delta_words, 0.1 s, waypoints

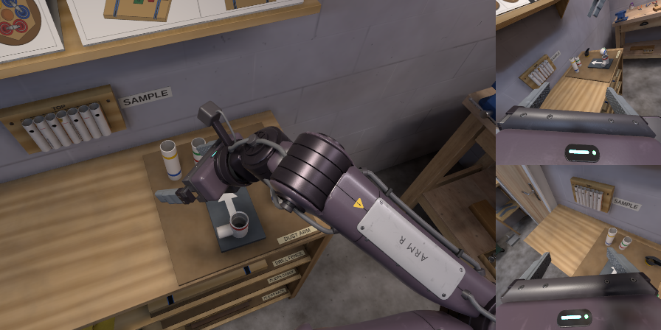R -94 510 329, -67 67 31, 49 9 87, 110. L -430 550 51, 48 35 81, 69 42 -59, 110. Base. Camera 921, 3 83 56, 100 -3 0

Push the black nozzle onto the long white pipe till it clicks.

R right 1 down 1 away 1 tipaway 0 L right 1 down 1 away 1 tipaway 0 B502463478
